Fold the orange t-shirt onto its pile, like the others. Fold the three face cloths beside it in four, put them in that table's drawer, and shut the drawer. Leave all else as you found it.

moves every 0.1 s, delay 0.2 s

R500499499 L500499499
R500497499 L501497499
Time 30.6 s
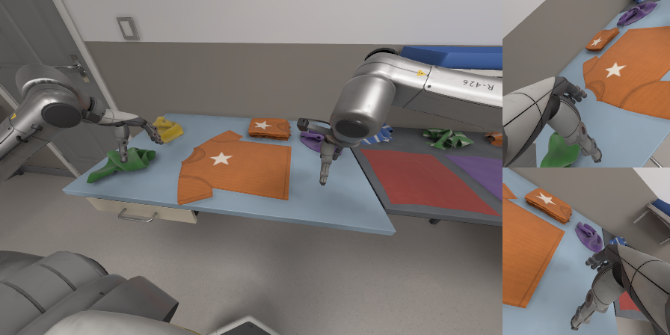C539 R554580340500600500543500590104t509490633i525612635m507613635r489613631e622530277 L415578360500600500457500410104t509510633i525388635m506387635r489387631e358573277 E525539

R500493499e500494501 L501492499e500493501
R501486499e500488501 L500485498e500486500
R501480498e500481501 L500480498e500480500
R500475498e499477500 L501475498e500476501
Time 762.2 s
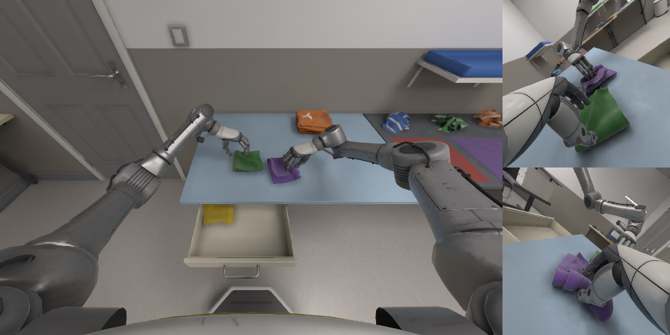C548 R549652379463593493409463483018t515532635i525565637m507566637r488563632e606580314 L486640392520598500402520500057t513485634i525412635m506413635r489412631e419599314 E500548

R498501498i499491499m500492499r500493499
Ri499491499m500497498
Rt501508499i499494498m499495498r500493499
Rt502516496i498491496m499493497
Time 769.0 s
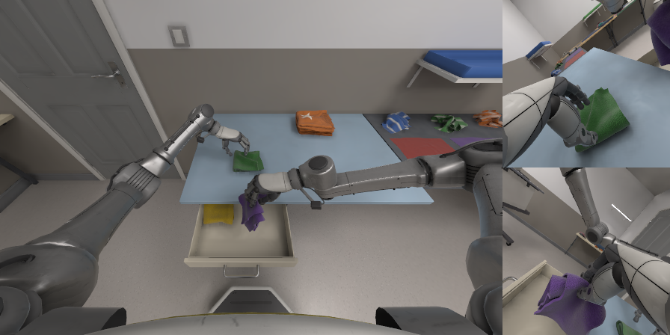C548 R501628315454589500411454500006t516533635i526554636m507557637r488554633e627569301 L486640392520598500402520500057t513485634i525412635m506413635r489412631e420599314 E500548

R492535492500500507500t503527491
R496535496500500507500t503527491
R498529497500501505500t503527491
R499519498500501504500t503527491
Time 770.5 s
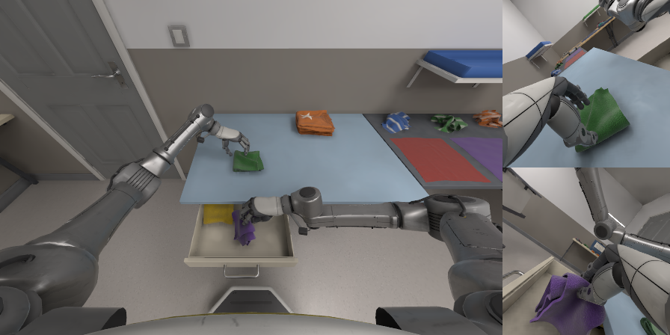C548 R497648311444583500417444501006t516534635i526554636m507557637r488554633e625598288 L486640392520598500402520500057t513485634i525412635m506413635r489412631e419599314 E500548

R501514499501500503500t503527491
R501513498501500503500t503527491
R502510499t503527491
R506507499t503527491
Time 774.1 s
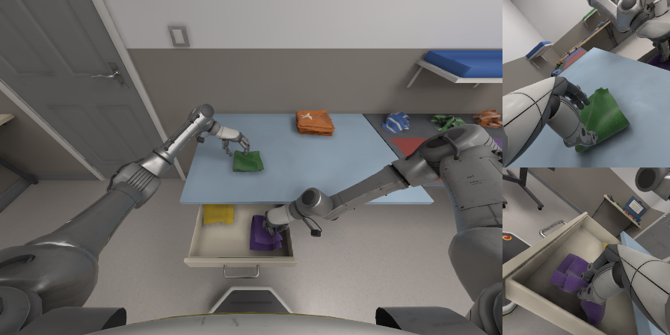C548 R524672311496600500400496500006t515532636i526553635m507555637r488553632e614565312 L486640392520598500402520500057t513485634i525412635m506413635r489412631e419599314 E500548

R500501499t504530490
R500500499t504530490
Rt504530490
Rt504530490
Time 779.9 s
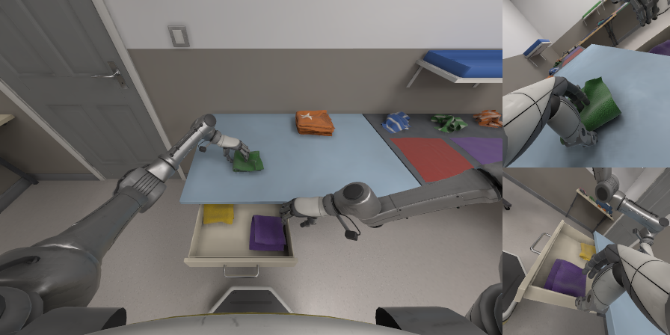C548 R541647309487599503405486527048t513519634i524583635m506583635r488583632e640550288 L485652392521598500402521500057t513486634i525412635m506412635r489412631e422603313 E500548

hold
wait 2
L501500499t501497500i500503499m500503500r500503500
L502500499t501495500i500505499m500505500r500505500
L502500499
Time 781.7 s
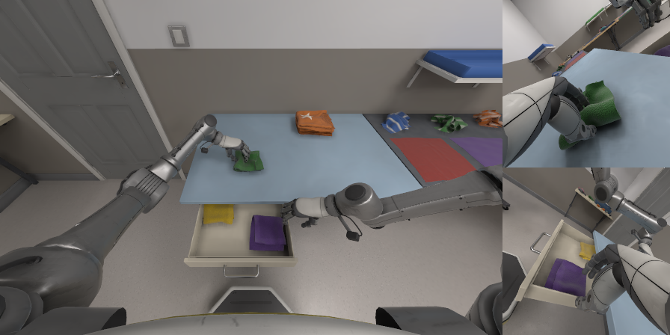C548 R541647309487599503405486527048t513519634i524583635m506583635r488583632e640550287 L489652392528596500404528500029t515473634i525427636m506428635r489430631e425604313 E500548

L501500498500500494500t501494500i500507500m500505500r500505500
L501501498500500494500t501493500i500507500m500505500r500505500
L502501498500500494500t501493499i500508499m500506499r500506500
L501501498500500496500t501497499i500509499m500506499r500506500
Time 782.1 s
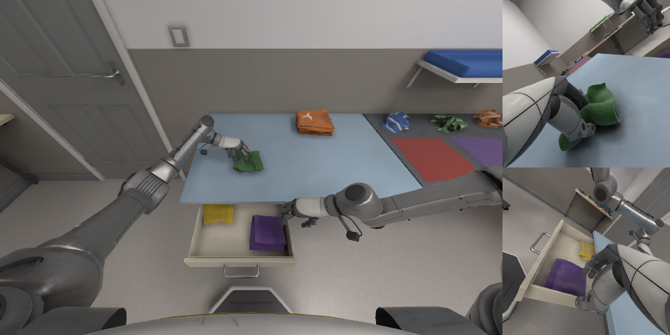C548 R541647309487599503405486527048t513519634i524583635m506583635r488583632e640550287 L490652392536593500407536500021t515470635i525433636m506433636r489436632e425605313 E500548

L500502499500500498500i499504499m500506500r500506499
Lm500506500r500507499
L499501498m500506499r500506499
Li500504499m500502499r500504500
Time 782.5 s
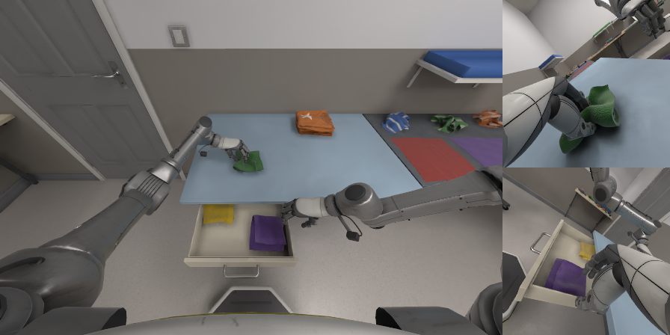C548 R541647309487599503405486527048t513519634i524583635m506583635r488583632e640550287 L491652392541591500409541500017t515470635i526437637m507437636r489441632e426605312 E500548

Lt501488498i499508498m500504498r500502499
L499500499t502480495i499512496m500506497
L499499499t503475492i498514494m500508496
Lt503476493i498514495r500503499
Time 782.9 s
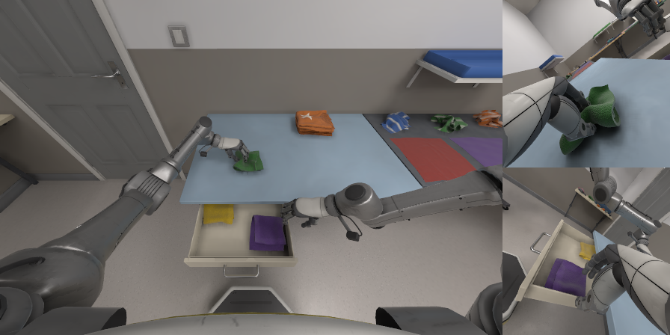C548 R541647309487599503405486527048t513519634i524583635m506583635r488583632e640550287 L491651392541591500409541500017t515471635i525437636m507438636r488444632e426605312 E500548

L498499498t502477493
Lt502477493r500504498
Lt502477492m499508497r500505498
Lt503476492
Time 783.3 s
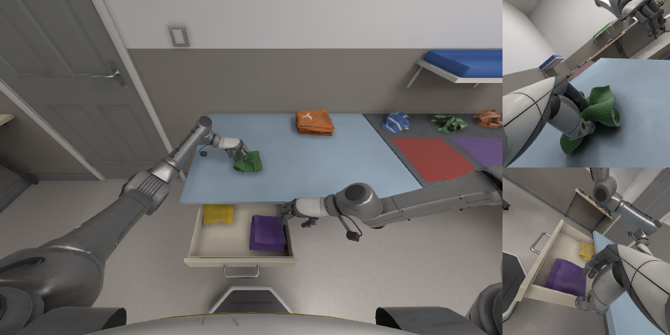C548 R541647309487599503405486527048t513519634i524583635m506583635r488583632e640550287 L491651392541591500409541500012t515468635i526441636m507439635r488443632e425605312 E500548

Lt503476492r501504498
R500500499501501500500t500502500i500498500m500498500r500498500 L500499499t503476492i497512495
R505500498501504500500t501505500i500495500m500495500r500494500 L500496499t503476492
R512499496501508501500t501508500i500492500m500492500r500491500 L500493499t503476492
R518499493501512501500t502510500i500495500m500490500r500494500e516504473 L501489498t503476492i498513495r500503499
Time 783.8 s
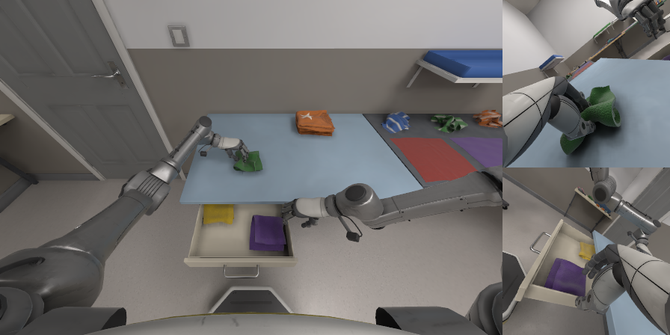C548 R542647308487599504405486528046t513520634i524582635m506582635r488583632e641550287 L491651392541591500409541500011t515468635i525441636m507440635r489444632e425605312 E500548

R521499491501515502500t501504500i500495500m500495500r500494500e517505469 L502486498500500499500t503476492
R521499491501516502500t501503500i500495500m500496500e516506466 L502485498t503476492
R519500490501516502500i500498500m500499500 L502485499t503476492r500504498
R516500489501516501500t501508498i500495499m500497499 L502486499500500499500t503476492m499508497
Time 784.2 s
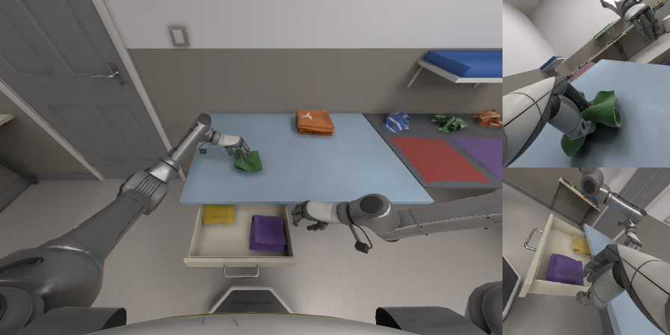C548 R549647306486599508412484545029t515528634i524574635m506573635r488574632e647552276 L492647392541591500409541500011t515468635i526441636m507440636r489443632e424605312 E500548

R513500488502516501500t500501500i500499500m500499500 L501486499t503476492
R510501488502516502500t500504499i500496499m500498499 L501486499t503476493
R508502487503516502500t499497501i500501500m500500501 L502486498500500499500t503476492
R507502487503516502500 L502486498t503476492
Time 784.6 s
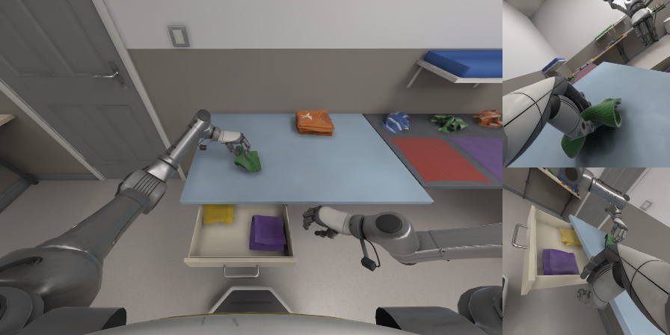C548 R556647302486598513426481564022t516532633i524570635m506571635r488572632e652554263 L493641392542591500409542500011t515468635i526441636m506440636r489443632e423604313 E500548

R506502485503516502500 L502486498500500499500t503476492
R505504484503516502500 L502485498t503476492
R503505484503516502500e501520494 L502485498500500499500t503476492
R501505483504515502500e498524498 L502485498t503476492
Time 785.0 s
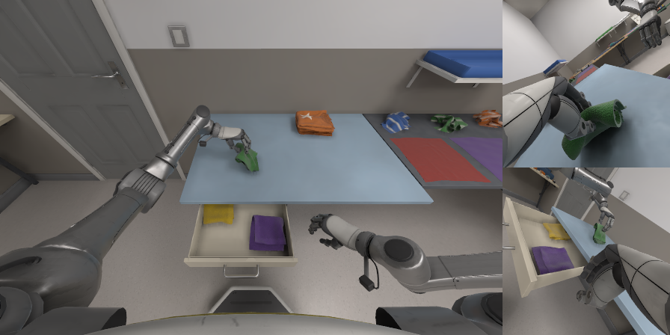C548 R560649296486597521446475580025t515530634i524571635m506571636r488572632e654561255 L494635392543590500410543500011t515468635i526441636m506440636r489443632e422603313 E500548

R500505482504515502500e497529495 L503484498500500499500t503476492
R498507479505515502500 L502482497t503476492
R495508478507514502500 L502482495t503476492
R491510476508514501500 L502481494t503476492
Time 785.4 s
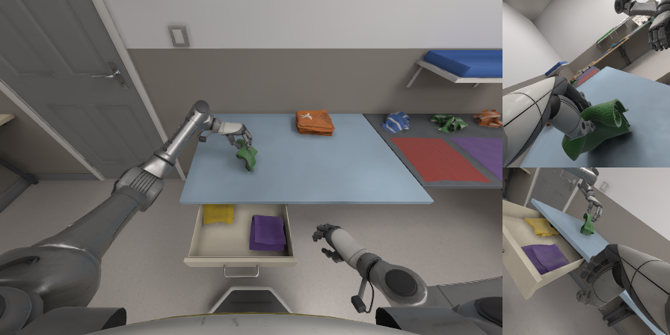C548 R560651289489595530466468589025t515530634i524571635m506571636r488572632e653573251 L496628391544590500410544500011t515468635i526441636m506440636r489443632e421602313 E500548

R489511476507514501500 L502481493t503476492
R490509479506511501500 L501483494t503476492
R492507484505508501500e486533491 L500488495t503476492
R495504491 L500493497t503476492
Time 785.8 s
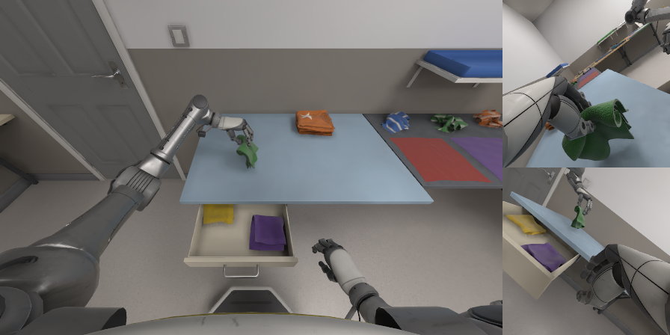C548 R557655280493591541484458589025t515530634i524571635m506571636r488572632e647594245 L497621389543590500410543500011t515468635i526441636m506440636r489443632e419601314 E500548

Lt503476492
Lt503476492
Lt503476492
Lt503476492
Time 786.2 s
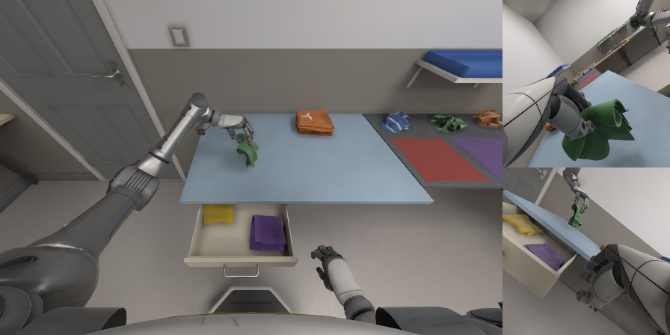C548 R556656278494590544488456589025t515530634i524571635m506571636r488572632e645599244 L497619389544590500410544500011t515468635i526441636m506440636r489443632e419601314 E500548

Lt503476492
Lt503476492
R500500499500501500500 Lt503476492
Lt503476492
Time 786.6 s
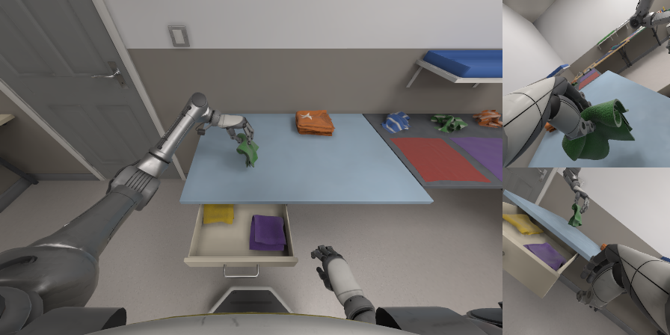C548 R556656278494590543488456589025t515530634i524571635m506571636r488572632e645599244 L497619389544590500410544500011t515468635i526441636m506440636r489443632e419601314 E500548

R499499499 Lt503476492
Lt503476492
Lt503476492
L499499495t503476492
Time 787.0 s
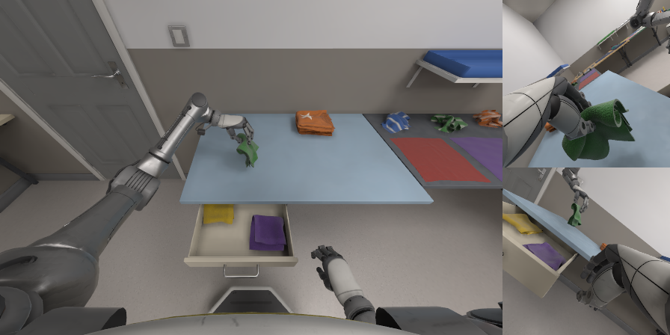C548 R556656278494590543488456589025t515530634i524571635m506571636r488572632e645599244 L497619389544590500410544500011t515468635i526441636m506440636r489443632e419601314 E500548

L497499487t503476492e490505494
L496499476t503476492e483510487
L494499467t503476492
L494498462t503476492
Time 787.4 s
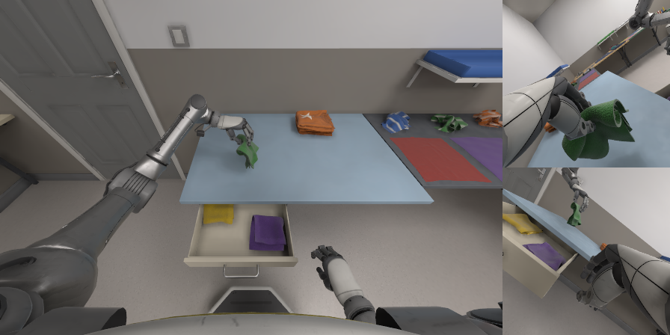C548 R556656278494590543488456589025t515530634i524571635m506571636r488572632e645599243 L496619384543590500410543500011t515468635i526441636m506440636r489443632e414603310 E500548

L494499460500501499500t503476492
L495499460t503476492
L495500461t503476492
L495500461t503476492
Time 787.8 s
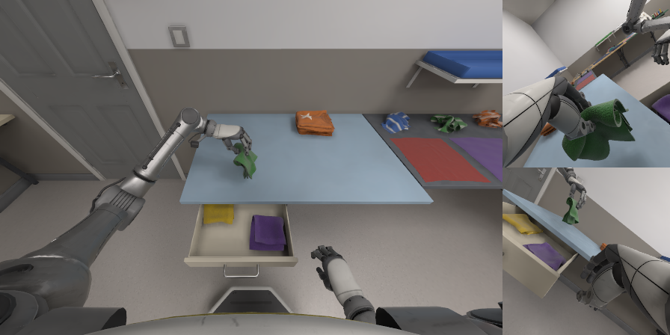C548 R556656278494590543488456589025t515530634i524571635m506571636r488572632e645599244 L494619368544590501410544500011t515468635i526441636m506440636r489443632e405611301 E500548

L495500460t503476492
L494501460t503476492
L494502459t503476492
L495503459t503476492
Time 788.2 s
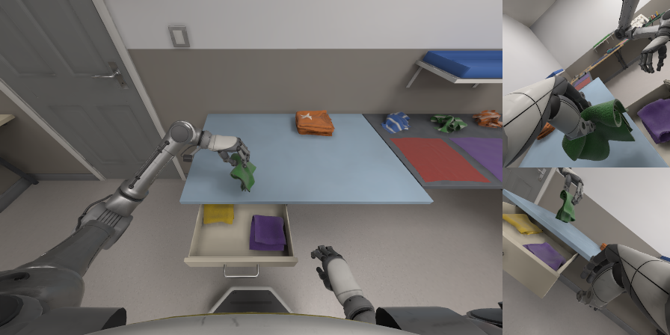C548 R556656279494590543488456589025t515530634i524571635m506571636r488572632e645599244 L492620351544590500410544500011t516468635i526441636m506440636r489443632e398617290 E500548

L496504460t503476492
L496504461t503476492
L496505461t503476492
L496507461500500499500t503476492
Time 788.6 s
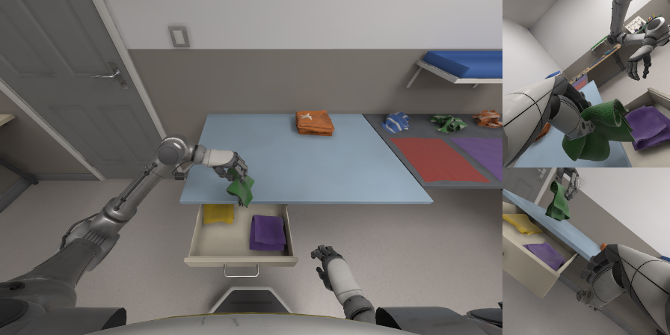C548 R556656279494590543488456589025t515530634i524571635m506571636r488572632e645599244 L490621335544590500410544500011t515468635i526441636m506440636r489443632e391621279 E500548

L496509461t503476492e492513467
L496512460500500498500t503476492e494514464
L497517461t503476492e494513461
L498522465499501498500t503476492
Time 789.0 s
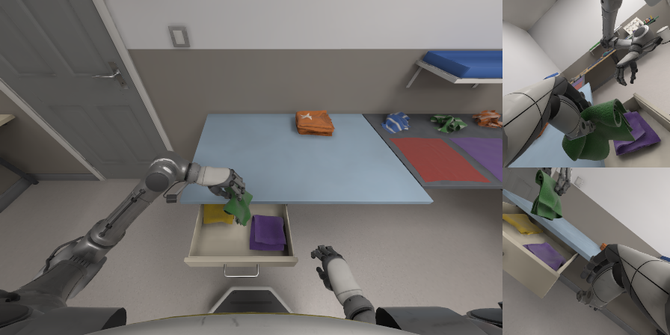C548 R556656279494590543488456589025t515530634i524571635m506571636r488572632e645599244 L489625318545589501411545500011t516468635i526441636m506440636r489443632e387626264 E500548

L498525474499501497500t503476492m500509496
L498529483500500496500t503476492
L499534489500500494500t503476492
L500534493500500493500t503476492
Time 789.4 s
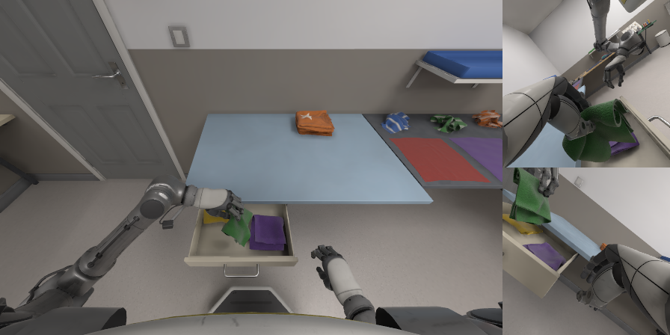C548 R556656279494590543488456589025t515530634i524571635m506571636r488572632e645599244 L488634308548588500412548500011t516467635i526441636m506440636r489443632e386629253 E500548

L500529497500500494500t503476492e507508481
L500520499500500496500t503476492
Lt503476493
L499501499t503476493
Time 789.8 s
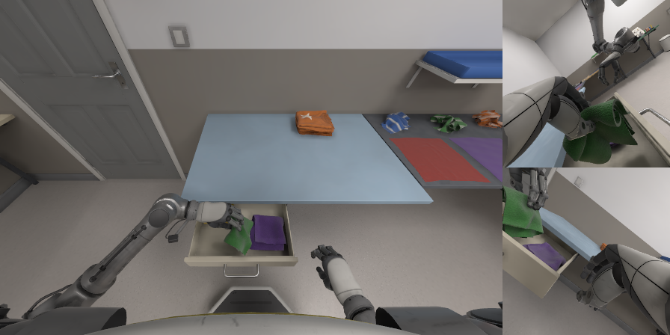C548 R556656279494590543488456589025t515530634i524571635m506571636r488572632e645599244 L489648306556583500417556500011t516467634i526441636m507440636r489443632e388633240 E500548

Lt503476493
Lt503476492
Lt503476492i496514495
Lt503476492
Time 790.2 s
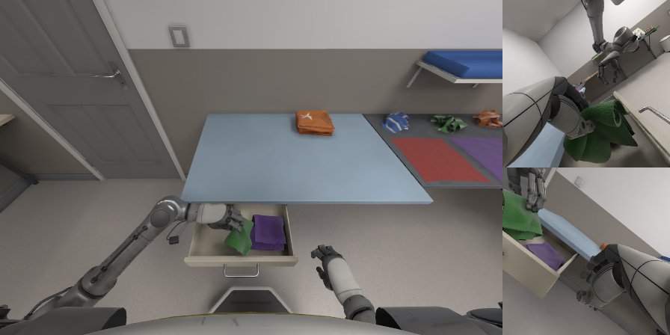C548 R556656279494590543488456589025t515530634i524571635m506571636r488572632e645599244 L489648306556583500417556500010t516467635i526440636m507440636r489443632e388633240 E500548

Lt503476492
Lt503476492
L500503499500500499500t503476492
L500507499t503476492
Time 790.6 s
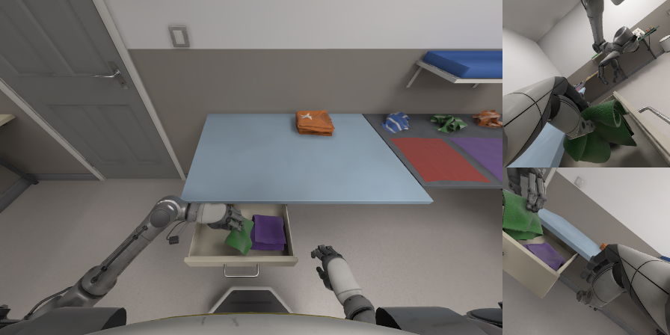C548 R556656279494590543488456589025t515530634i524571635m506571636r488572632e645599244 L489648306556583500417556500011t516467635i525440636m507440636r489443632e388633240 E500548

L500512499500500498500t503476492
L499515499500500497500t503476492
L499515499500500497500t503476492
L499512499500500498500t503476492
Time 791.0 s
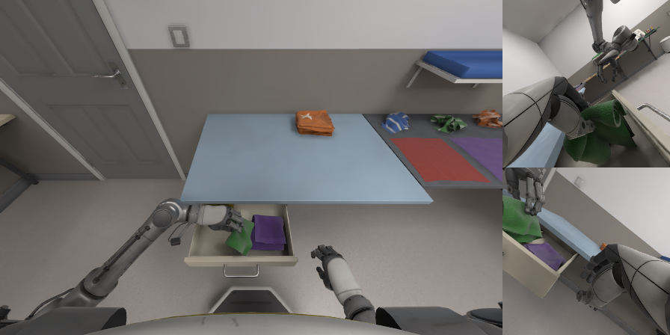C548 R556656279494590543488456589025t515530634i524571635m506571636r488572632e645599244 L489653305558581500419558500011t516467635i525440636m507440636r489443632e389634238 E500548

L496509499t503476492
L491506499t503476492
L486505499t503476492
L483504499t503476492
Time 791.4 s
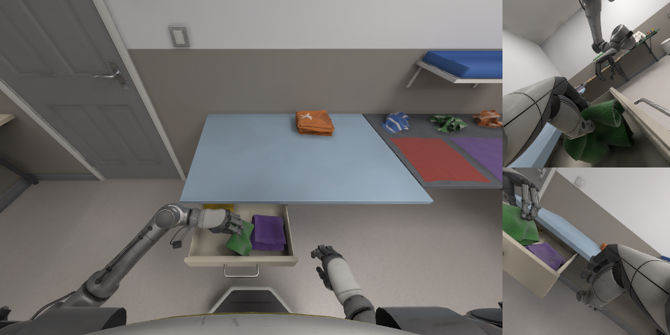C548 R556656279494590543488456589025t515530634i524571635m506571636r488572632e645599244 L487657305560580500420560501011t516467635i525440636m507440636r489443632e389634237 E500548

L482504499500500501500t503476492
L481504499t503476492
L482504500500500503500t503476492
L484504499500500506500t503476492
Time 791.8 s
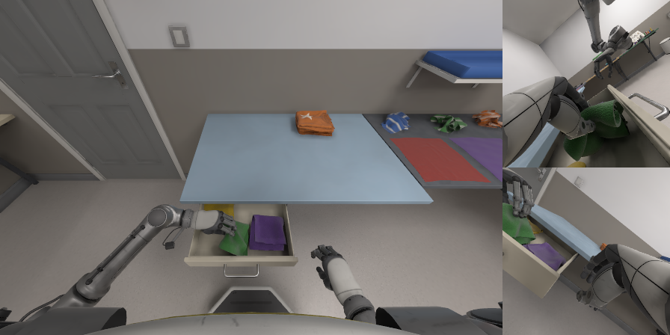C548 R556656279494590543488456589025t515530634i524571635m506571636r488572632e645599244 L480660305559581500419559501011t516467635i525440636m507440636r489443632e385632235 E500548

L485504500500500508500t503476492
L485504499500500509500t503476492
L486504499500500509500t503475492r500503499
L487505499500500509500t503475492
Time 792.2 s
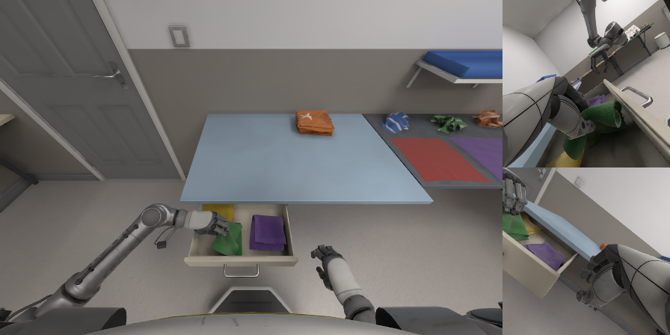C548 R556656279494590543488456589025t515530634i524571635m506571636r488572632e645599244 L473662305550586500414550501011t516467635i525441636m507440636r489443632e381628235 E500548

L489505499500500510500t503475492
L490505499500500511500t503474492i498514495
L492505500500500511500t503474492m499509497
L492505500500500512500t503474492r500503499e499499505
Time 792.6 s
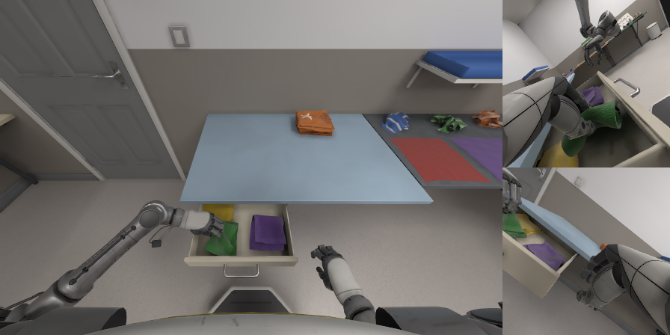C548 R556656279495590543488456589025t515530634i524571635m506571636r488572632e645599244 L468664305539592500408539501010t515468635i525442636m507441636r489444632e378626236 E500548

L494505499500500512500t503473491
L495506499500500512500t503472491m500509496
L496505499500500510500t503472491i497512495r500503499
L497504499501500507500t503472491
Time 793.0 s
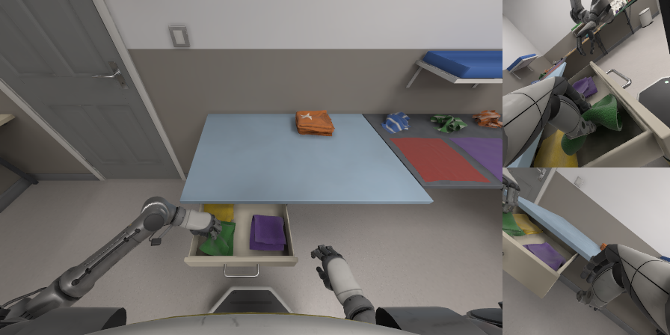C548 R556656279494590543488456589025t515530634i524571635m506571636r488572632e645599244 L464667305521598500402521500010t515469636i525444636m506442636r489444631e377625239 E500548

L499502499501500504500t503472491
L500500499500500502500t503471491i497512495r500503499
Lt503471491
Lt503471491
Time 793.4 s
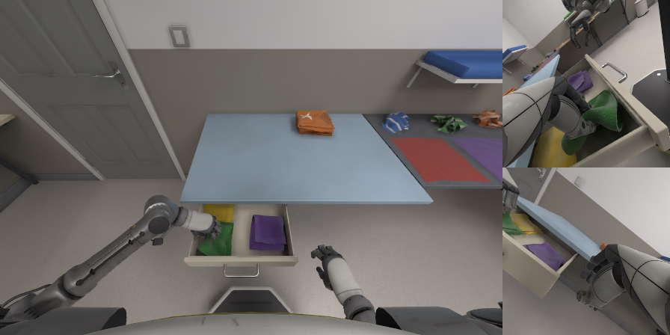C548 R556656279494590543488456589025t515530634i524571635m506571636r488572632e645599244 L463669305514599500401514501010t515469636i525444636m506443636r489445631e378625240 E500548

Lt504471491
L500501499500500501500t504471491i497513495
L501502499500500503500t504471491
L503503499500500505500t504471491
L504504500501500506500t504471491
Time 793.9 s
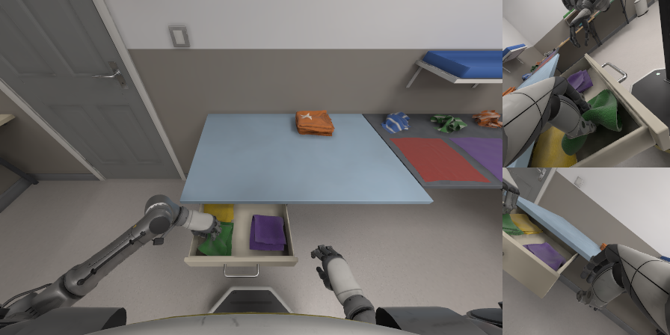C548 R556656279494590543488456589025t515530634i524571635m506571636r488572632e645599244 L463669305513599500401513500010t515470636i525444636m506443636r488445631e378625241 E500548

L504506499501500506500t504470491
L504506499500500506500t504470491m500509497
L504505499500500505500t504470491
L503503500500500505500t504470490i497513495
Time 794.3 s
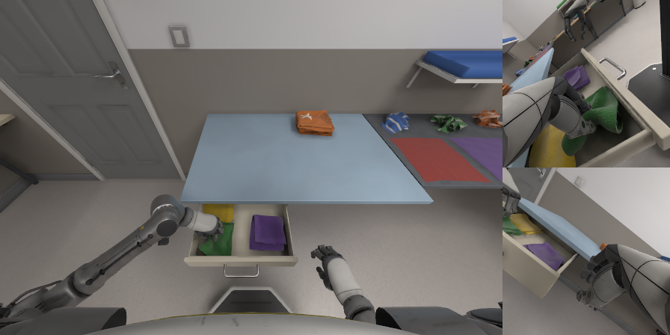C548 R556656279495590543488456589025t515530634i524571635m506571636r488572632e645599244 L465672305504600500400504500010t515470636i525445636m507443636r488445631e381627243 E500548

L502502499t504469490m499509496
Lt504469490i497513495
Lt504469490
Lt504469490
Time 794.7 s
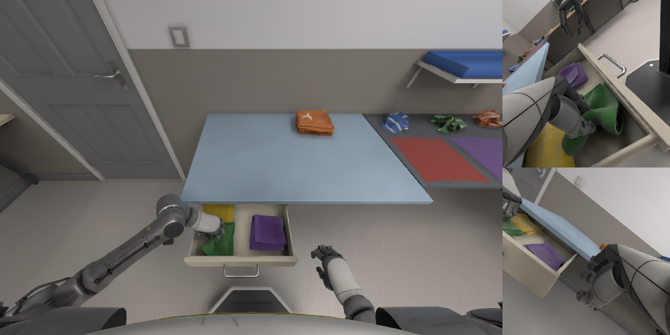C548 R556656279494590543488456589025t515530634i524571635m506571636r488572632e645599244 L465673305500600500400500500009t515470636i525446636m507444636r488445631e382628245 E500548

Lt504468490
Lt503474492i498507497m499504497r500498500
Lt501492497i500487502m499489500r500491500
Lt499508498i502475501m499476501r500478501
Lt498513498i501474499m499480500r500474500
Lt498516498i498478496m499482498
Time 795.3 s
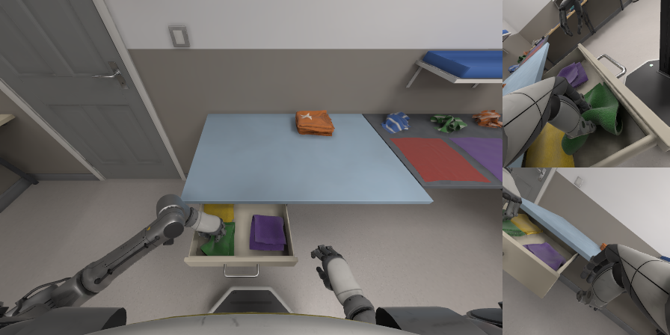C548 R556656279494590543488456589025t515530634i524571635m506571636r488572632e645599244 L465673305500600500400500500014t515469635i526438637m507437636r488440631e382628245 E500548

Lt499509499i498490498m500491498r500490499
Lt500502500i499498500m500496499
hold
hold
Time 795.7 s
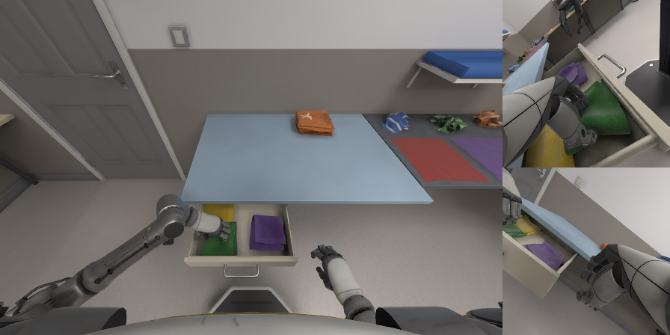C548 R556656279494590543488456589025t515530634i524571635m506571636r488572632e645599244 L465673305500600500400500500052t513484633i525414634m506416635r488416631e382628245 E500548

hold
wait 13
R498500498501500500500 L497497499
R496501497502500500500 L494495499
R493503495503501500500 L494492500500500499500
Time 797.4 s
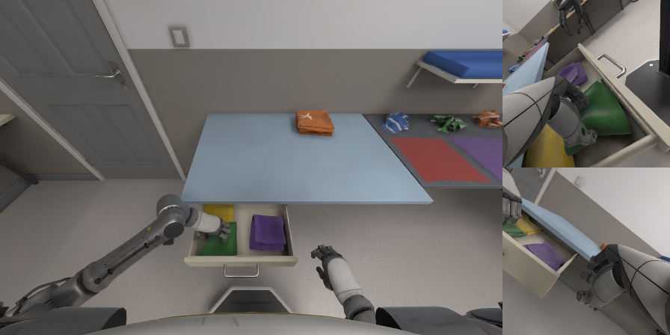C548 R556656279494590544488456589025t515530634i524571635m506571636r488572632e645600244 L465673305500600500400500500050t513483634i525416635m506416635r488416631e382628245 E500548

R491503494503501501500 L495491500
R489503494503501501500 L496490500500500499500
R489503494502502500500 L497490499
R488503494502502500500 L497489499500500499500
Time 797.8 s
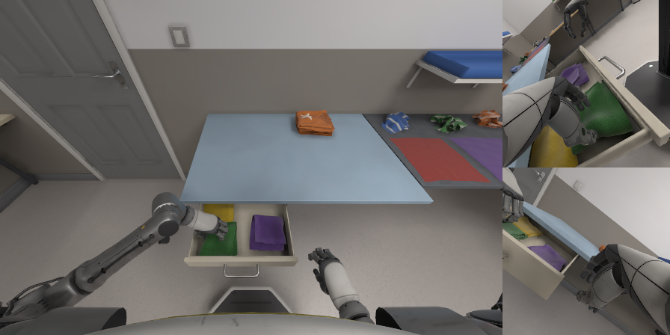C548 R553657277494588548490452587025t515530634i524571635m506571636r488572632e642606242 L463669305501600500400501500050t513482634i525416635m506416635r488416631e379626245 E500548

R488503495502502500500 L497490499
R487503495502502500500 L498490499500500498500
R487503495e486518499 L499490500
R488502496501501500500e488514500 L500492500
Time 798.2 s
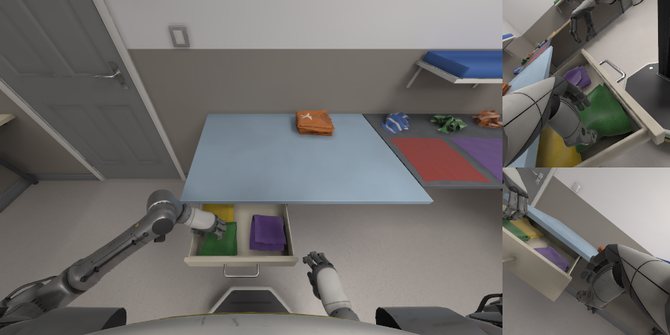C548 R548659275496586550493450586025t515530634i524571635m506571636r488572632e636614240 L462665305503600500400503500050t513482634i525416635m506416635r488416631e377624245 E500548

R492502498501501500500e491510499 L500494500
R495501499
hold
R500499499 L500499499
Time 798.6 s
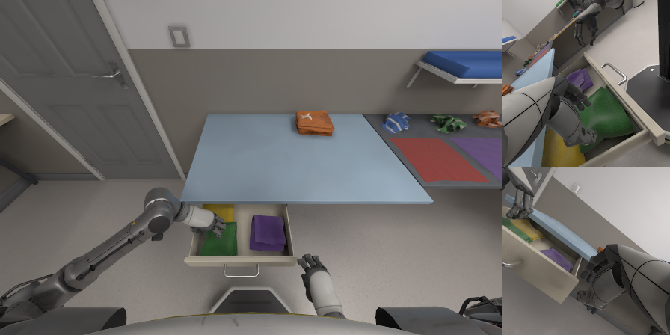C548 R544660274497586551494449586025t515530634i524571635m506571636r488572632e632618239 L462663306503600500400503500050t513482634i525416635m506416635r488416631e377623246 E500548

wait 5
R501500499
hold
hold
hold
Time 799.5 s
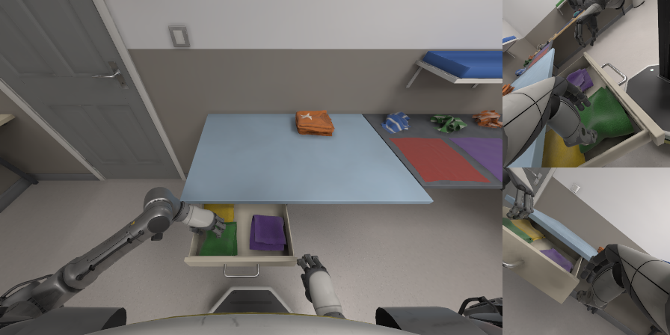C548 R544660274496586551494449586025t515530634i524571635m506571636r488572632e633618239 L462663306503600500400503500050t513482634i525416635m506416635r488416631e377623246 E500548

R493502498501501500500 L500495499500500499500
R485504496502501500500 L499490499500500498500
R477506494503502500500 L497484499500500498500
R472508493503502500500 L495481499500500497500e494494499
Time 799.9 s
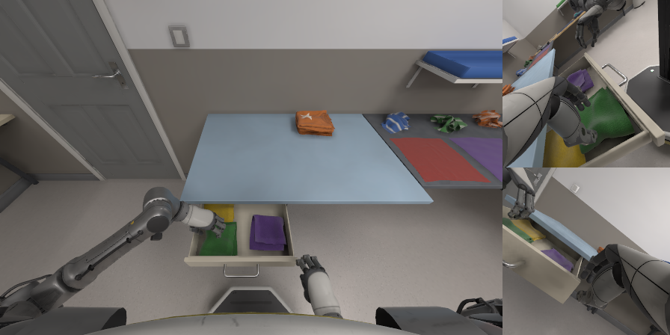C548 R542661274497585552495448585025t515530634i524571635m506571636r488572632e631619239 L462661305504600500400504500050t513482634i525416635m506416635r488416631e376623246 E500548

R469509492503503500500e467529482 L493480500500499497500
R469508493504503500500e467526478 L491481500500499497500
R469507494504503500500 L490482500500500497500
R470507495503502501500 L489482500
